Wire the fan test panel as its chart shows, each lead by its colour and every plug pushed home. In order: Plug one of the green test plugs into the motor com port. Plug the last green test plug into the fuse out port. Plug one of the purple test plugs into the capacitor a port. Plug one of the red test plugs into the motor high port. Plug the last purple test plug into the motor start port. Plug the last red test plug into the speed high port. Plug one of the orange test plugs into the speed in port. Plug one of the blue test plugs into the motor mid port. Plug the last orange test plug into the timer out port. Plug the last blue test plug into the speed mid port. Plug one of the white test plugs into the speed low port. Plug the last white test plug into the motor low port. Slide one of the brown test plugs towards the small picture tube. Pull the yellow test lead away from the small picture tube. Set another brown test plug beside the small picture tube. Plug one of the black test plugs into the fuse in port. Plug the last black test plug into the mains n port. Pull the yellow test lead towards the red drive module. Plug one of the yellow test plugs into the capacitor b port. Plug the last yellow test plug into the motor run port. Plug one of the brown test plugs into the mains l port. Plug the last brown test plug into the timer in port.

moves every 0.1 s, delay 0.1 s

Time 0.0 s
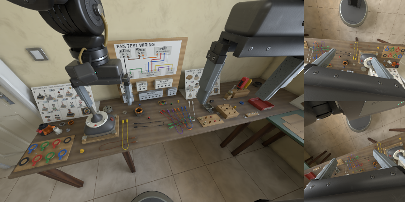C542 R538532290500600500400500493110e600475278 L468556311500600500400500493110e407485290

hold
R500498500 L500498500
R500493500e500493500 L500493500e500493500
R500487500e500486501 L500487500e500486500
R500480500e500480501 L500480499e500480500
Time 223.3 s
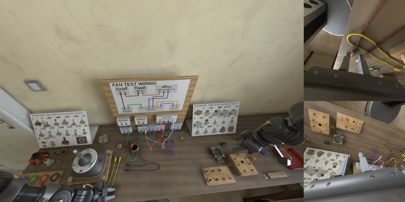C542 R607632309488598516416499446028e658557258 L441714275550585515472500596024e363608266

L509477509500506500500
L516475516500510500500
L518480518500512500500
L516488516499511500500
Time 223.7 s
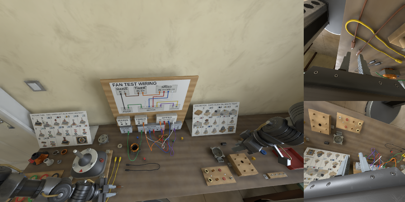C542 R607632310488598516416499446028e658557258 L444707279551585511480500598024e362604271

L511496510499508500500
L505501505
L502502501500502500500
hold
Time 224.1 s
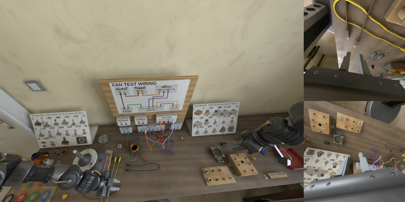C542 R606632309488598516416499446028e658557258 L449704283552585504491500600024e365602277

hold
hold
L497502496500498501500
L493505492500496501500
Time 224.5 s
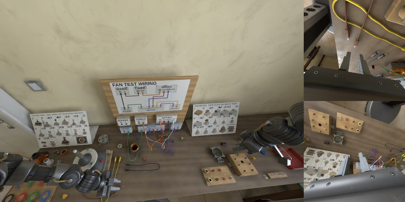C542 R607632309488598516416499446028e658557258 L449704283552585504492500600024e366602278

L488509487500494502500
L485512485500492502500
L485515484500492502500e496507484
L486517485500492502500
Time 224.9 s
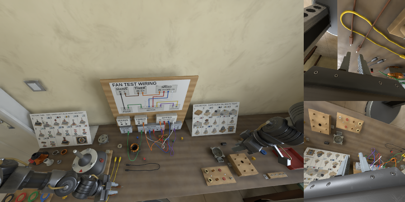C542 R607632309488598516416499446028e658557258 L445707279549587508484500599024e364604273

L492516490500495501500
L495514495500497501500
L499509499
L499505500
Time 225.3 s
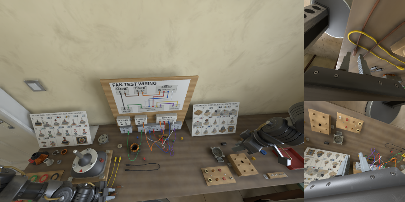C542 R607632309488598516416499446028e658557258 L441714274547588511476500597024e364607268

hold
L500500500
L500500500500500500476
hold
L500500500
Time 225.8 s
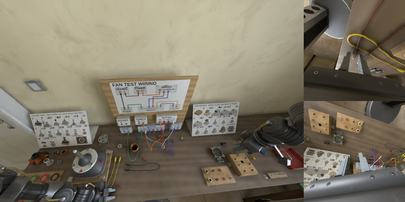C542 R607632309488598516416499446028e658557258 L441715274547588512476500597024e364608268

hold
hold
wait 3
L500499502501499497500
L499498504501497495500
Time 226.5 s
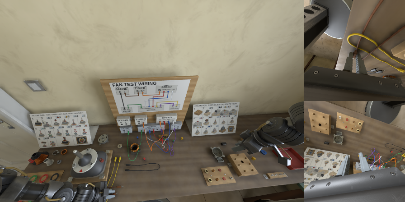C542 R607632309488598516416499446028e658557258 L441715274547588511476500597011e364608268

L496497506502495494500
L494497508502494495500
L493498508501493497500
L492499508500493499500
